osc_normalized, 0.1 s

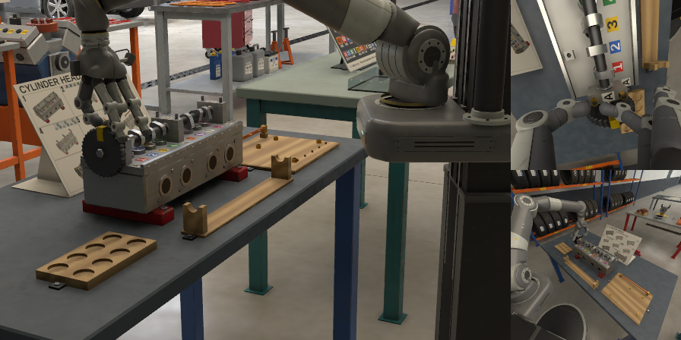R 714 -24 210, -4 4 -100, -76 65 5, 12, tips 0 -20 157, 30 106 172, 0 15 160, -30 100 174. Base. Camera 327 1646 614, 3 -96 -29, -100 -3 -1

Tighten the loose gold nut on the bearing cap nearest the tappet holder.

[-0.096, -0.099, 0.032, 0.000, -0.002, 0.183, 0.70, 0.000, 0.000, 0.000, 0.000, 0.040, -0.028, 0.000, 0.008, -0.001, 0.000, 0.045, -0.029, 0.000, 0.000, 0.000]
